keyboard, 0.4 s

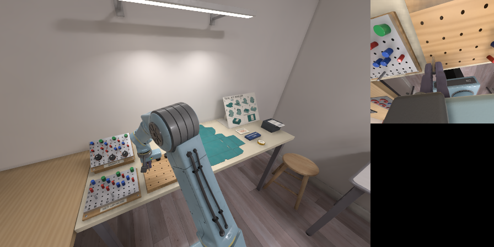R -201 530 460, 0 100 1, 91 0 42, 6. Camera 609, 0 50 87, 100 0 0

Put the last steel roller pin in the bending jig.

> a61 f4 s66 x6
